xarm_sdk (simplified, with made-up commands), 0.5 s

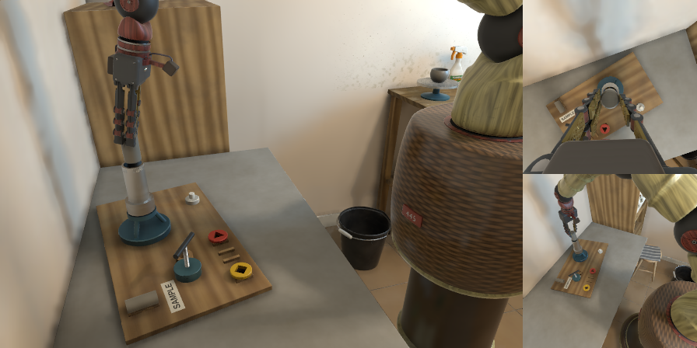R 755 -316 1135, 21 -9 -97, -39 -92 0, 38. Base. Camera 751 545 1441, -30 -84 -46, -94 35 -2
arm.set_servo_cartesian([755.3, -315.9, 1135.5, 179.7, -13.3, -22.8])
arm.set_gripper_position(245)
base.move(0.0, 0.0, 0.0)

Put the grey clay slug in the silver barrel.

arm.set_servo_cartesian([757.9, -316.2, 1113.2, 179.7, -13.4, -22.8])
arm.set_gripper_position(235)
